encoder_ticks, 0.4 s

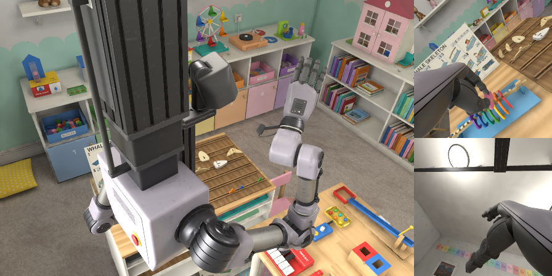R joints 57 6 132 -152 57 -170, 461 -76 909, 87 49 4, -2 -3 100, 96, tips 15 -12 123, 26 105 124, 5 106 125, -16 106 122, -40 102 103. L joints -29 9 124 -27 -84 77, 265 396 178, 2 -2 -100, -32 -95 1, 1, tips 15 -35 124, 21 -56 126, 5 -45 62, -12 -43 56, -28 -40 51. Torso joints 633. Base. Camera -276 -576 1388, 48 60 -64, 79 -61 2
2701,2115,3547,322,2700,116,96,15,-12,123,26,105,124,5,106,125,-16,106,122,-40,102,103,1719,2152,3456,1742,1087,2929,1,15,-35,124,21,-56,126,5,-45,62,-12,-43,56,-28,-40,51,633,0,0,2048

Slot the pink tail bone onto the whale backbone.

2701,2114,3547,321,2700,115,96,15,-12,123,26,105,124,5,106,125,-16,106,122,-40,102,103,1580,2207,3494,1729,1025,3171,0,18,-45,121,20,-44,121,5,-45,63,-12,-43,56,-27,-40,51,633,0,0,2048
